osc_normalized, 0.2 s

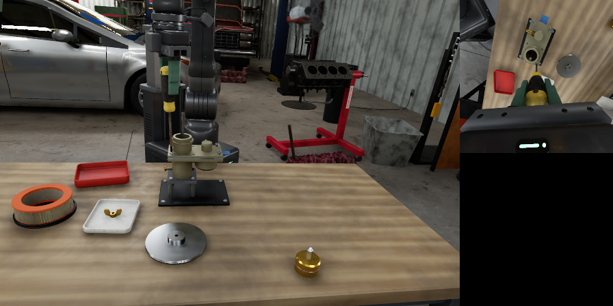R 316 -375 292, 0 1 -100, 96 -29 0, 32. Base. Camera 863 -846 439, -56 73 -39, 77 63 7

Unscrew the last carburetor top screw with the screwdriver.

[-0.005, 0.008, -0.001, 0.000, 0.012, -0.672, 0.60, 0.000, 0.000, 0.000]
